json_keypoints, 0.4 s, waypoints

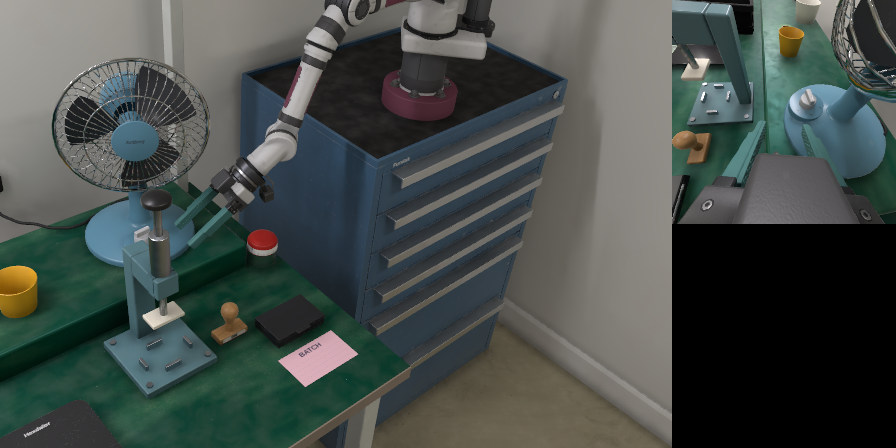R 468 -438 884, 43 -65 -63, -82 -57 2, 52. Camera 1595 -179 1788, -80 1 -60, -5 99 9
{"arm": {"points": [417.2, -360.7, 959.9, 498.1, -417.6, 882.9, 438.4, -458.7, 884.7]}}

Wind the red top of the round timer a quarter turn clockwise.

{"arm": {"points": [400.6, -343.8, 984.8, 473.9, -347.7, 880.3, 418.1, -415.1, 880.3]}}
